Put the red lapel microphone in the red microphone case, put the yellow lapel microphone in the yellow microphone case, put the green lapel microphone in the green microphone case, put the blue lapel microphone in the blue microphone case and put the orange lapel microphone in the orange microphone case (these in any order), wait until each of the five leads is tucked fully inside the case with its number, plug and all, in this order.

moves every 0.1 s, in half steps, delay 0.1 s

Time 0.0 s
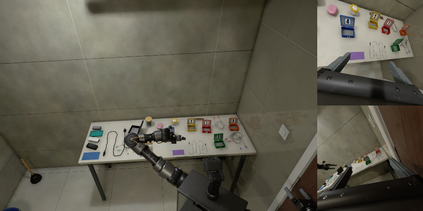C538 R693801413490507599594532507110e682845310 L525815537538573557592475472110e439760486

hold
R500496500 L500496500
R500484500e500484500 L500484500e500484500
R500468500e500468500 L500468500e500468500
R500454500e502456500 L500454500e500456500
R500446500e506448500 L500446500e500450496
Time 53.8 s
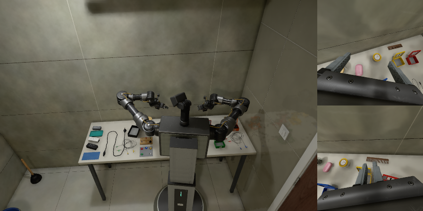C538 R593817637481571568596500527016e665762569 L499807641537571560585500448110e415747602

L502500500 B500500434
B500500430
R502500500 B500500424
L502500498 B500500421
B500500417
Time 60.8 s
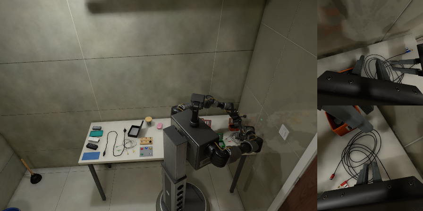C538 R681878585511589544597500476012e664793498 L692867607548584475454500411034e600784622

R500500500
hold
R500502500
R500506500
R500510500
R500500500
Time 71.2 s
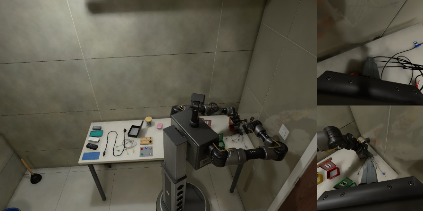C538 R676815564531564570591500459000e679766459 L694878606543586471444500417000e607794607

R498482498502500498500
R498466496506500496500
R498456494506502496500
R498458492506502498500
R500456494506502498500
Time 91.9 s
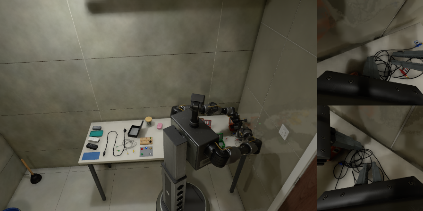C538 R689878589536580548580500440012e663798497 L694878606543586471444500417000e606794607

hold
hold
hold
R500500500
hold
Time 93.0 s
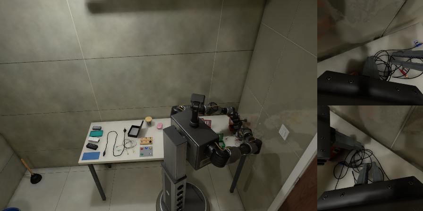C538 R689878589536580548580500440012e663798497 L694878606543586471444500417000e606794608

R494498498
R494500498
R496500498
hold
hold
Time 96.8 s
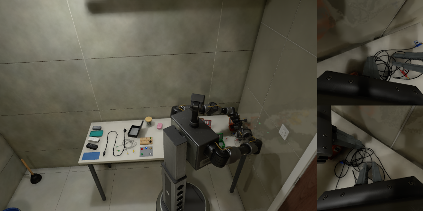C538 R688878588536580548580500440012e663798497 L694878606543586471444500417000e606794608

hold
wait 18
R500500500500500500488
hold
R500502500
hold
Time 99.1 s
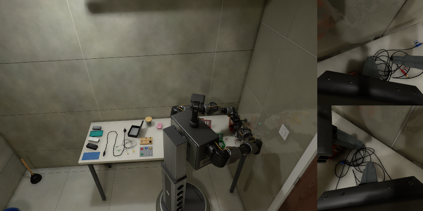C538 R688878589536580548580500440000e663798497 L694878606543586471444500417000e606794608

hold
hold
R498496490
R493488480498496500500
R493484476
R493482476498496500500
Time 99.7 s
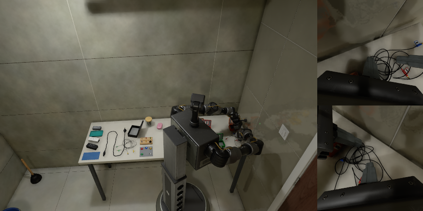C538 R687876585535580548581500442000e666796494 L694878606543586471444500417000e606794608

R491484472498494502500
R488486469496494502500
R486490465496494502500
R486490463496494502500
R486490463498494502500
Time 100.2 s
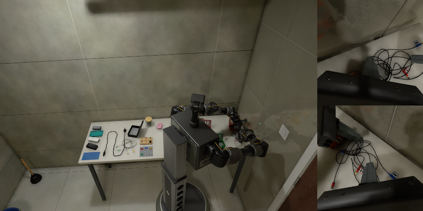C538 R684873577531582548584499446000e670793486 L694878606543586471444500417000e606794608

R486490463498494502500
R486492463496494502500
R488494467496494502500
R491496482
hold
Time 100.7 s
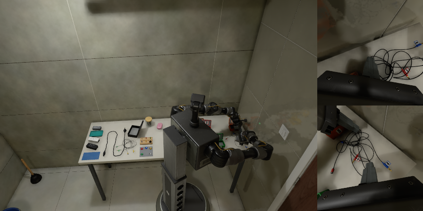C538 R681871568528584547586500450000e673791478 L694878606543586471444500417000e606794608

R498500500
R500500500
hold
hold
hold
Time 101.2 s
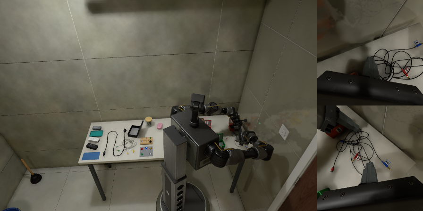C538 R681871568528584547587500450000e673791478 L694878606543586471444500417000e606794608

hold
hold
hold
hold
hold
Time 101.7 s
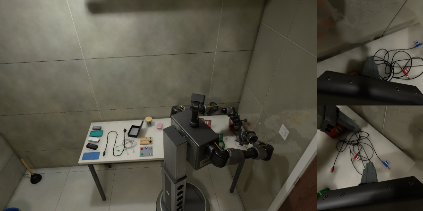C538 R681871568528584547587500450000e673791478 L694878606543586471444500417000e606794608

hold
hold
hold
hold
hold
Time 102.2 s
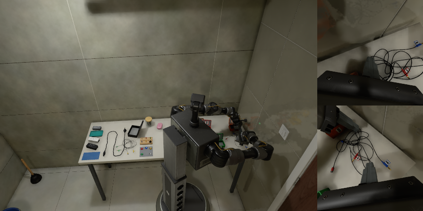C538 R681871568528584547587500450000e673791478 L694878606543586471444500417000e606794608

hold
hold
hold
hold
hold
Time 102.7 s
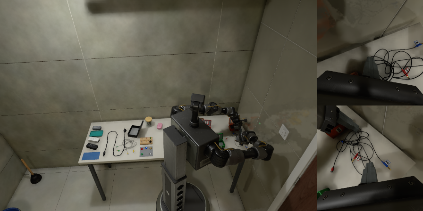C538 R681871568528584547587500450000e673791478 L694878606543586471444500417000e606794608

hold
hold
hold
hold
hold
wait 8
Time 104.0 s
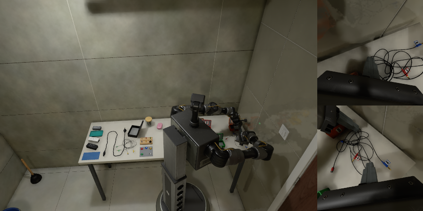C538 R681871568528584547587500450000e673791478 L694878606543586471444500417000e606794608

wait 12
R493494484498498500500
R486490467498498502500
R484488459498500502500
R484488457
R482486459496500502500
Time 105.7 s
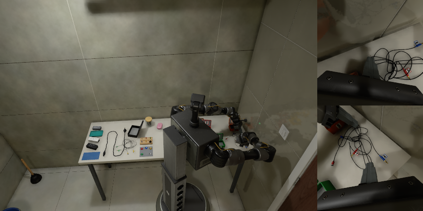C538 R677869561527585546587500450000e675789472 L694878606543586471444500417000e606794608

R482488459
R482488459496500502500
R482488457
R482488459496500502500
R482488459
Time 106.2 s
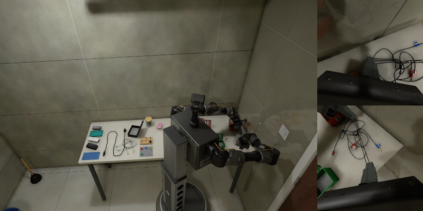C538 R673866550525586544587500450000e677786464 L694878606543586471444500417000e606794608

R482488459496500502500
R482488459
R482488457496500502500e507480474
R484488457
R484488461496500502500
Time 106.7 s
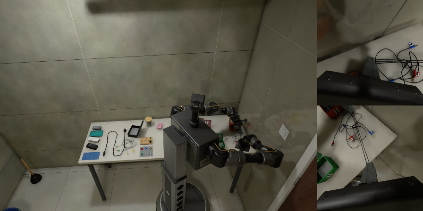C538 R668862539524588542587500450000e678782457 L694878606543586471444500417000e606794608

R484492465
R489494479
hold
R500500498
hold
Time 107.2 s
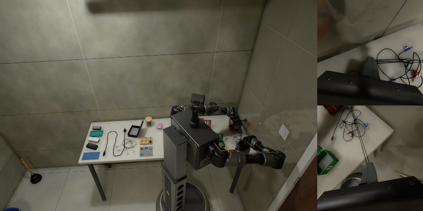C538 R666861534524588541587500450000e678781454 L694878606543586471444500417000e606794608

hold
hold
hold
hold
hold
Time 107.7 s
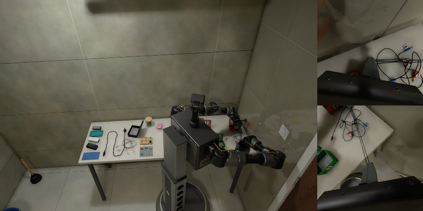C538 R666861534523588541587500450000e678781454 L694878606543586471444500417000e606794608

hold
hold
hold
hold
hold
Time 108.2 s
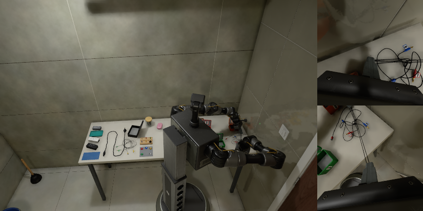C538 R666861534523588541587500450000e678781454 L694878606543586471444500417000e606794608

hold
hold
hold
hold
hold
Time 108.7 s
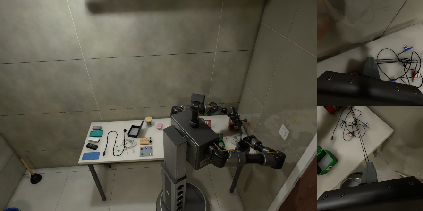C538 R666861534523588541587500450000e678781454 L694878606543586471444500417000e606794608

hold
hold
hold
hold
hold
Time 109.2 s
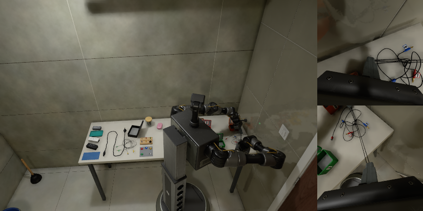C538 R666861534523588541587500450000e678781454 L694878606543586471444500417000e606794608

hold
hold
hold
hold
hold
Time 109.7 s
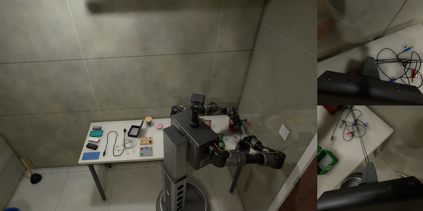C538 R666861534523588541587500450000e678781454 L694878606543586471444500417000e606794608

hold
hold
hold
hold
hold
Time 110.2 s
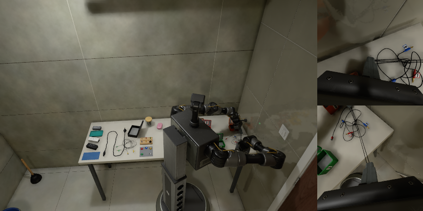C538 R666861534523588541587500450000e678781454 L694878606543586471444500417000e606794608

hold
hold
hold
hold
hold
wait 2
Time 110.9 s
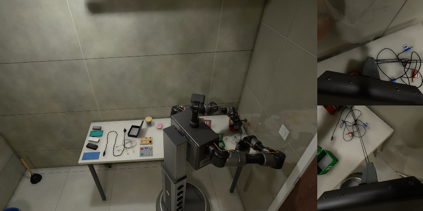C538 R666861534523588541587500450000e678781454 L694878606543586471444500417000e606794608

hold
hold
hold
hold
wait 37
R498498498
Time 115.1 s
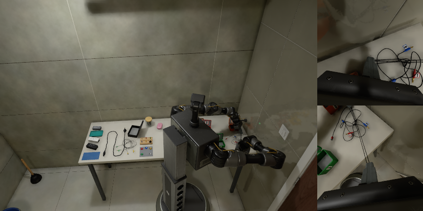C538 R666861534523588541587500450000e678781454 L694878606543586471444500417000e606794608

R496496494498500502500
R496496490
R496496490
R495496488
R493496488498500500500
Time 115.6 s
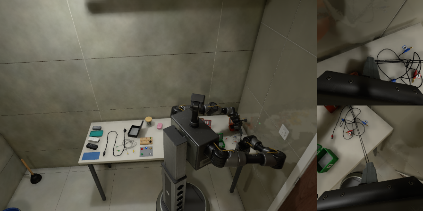C538 R665860532523589540587500450000e679780453 L694878606543586471444500417000e606794608

R494496490
R494496490498500502500
R494496490498502502500
R494496490
R494496490498500500500
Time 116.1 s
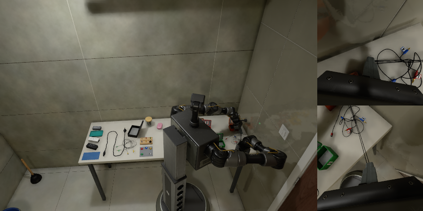C538 R663859529522590539586500450000e679779452 L694878606543586471444500417000e606794608

R494496490
R494496490498500502500
R495496488498502502500
R495496488
R494496490498500500500
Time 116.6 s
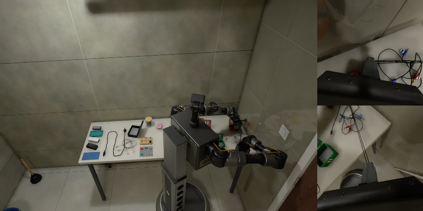C538 R662858526522590537586500449000e679778451 L694878606543586471444500417000e606794608

R494496490
R494496490498500502500
R493496488
R493496488498502502500
R493496488
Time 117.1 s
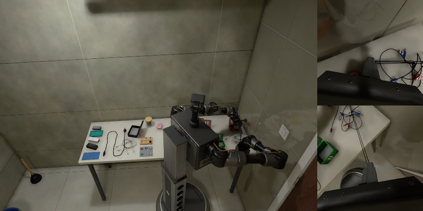C538 R660857524521591536586501449000e679776450 L694878606543586471444500417000e606794608

R494496490498500500500
R496494490496500500500
R496494490
R494496490
R493498488
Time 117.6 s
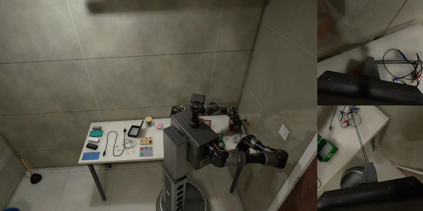C538 R659856521521592534586500448000e679775450 L694878606543586471444500417000e606794608

R493496488498500502500
R493496488
R494496490
R493496488498502502500
R502500504500500500500 L500500500
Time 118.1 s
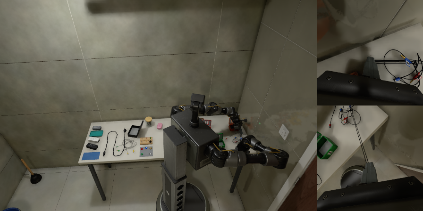C538 R657855518520592533585501448000e679774449 L694878606543586471444500417000e606794608

hold
R502502506
hold
hold
hold
